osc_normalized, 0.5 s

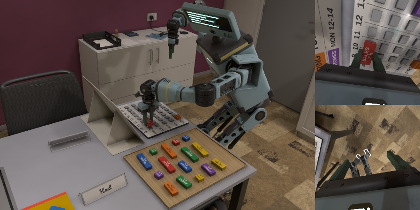R 335 -332 229, 0 1 -100, -35 -94 -1, 110. L 598 257 56, -1 1 -100, -91 -40 1, 30. Base. Camera 839 1611 945, -18 -85 -50, -98 19 4

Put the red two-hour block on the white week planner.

[0.000, 0.000, 0.000, 0.000, 0.000, 0.000, -1.00, -0.008, 0.000, -0.065, 0.000, -0.001, 0.014, 0.64, 0.000, 0.000, 0.000]
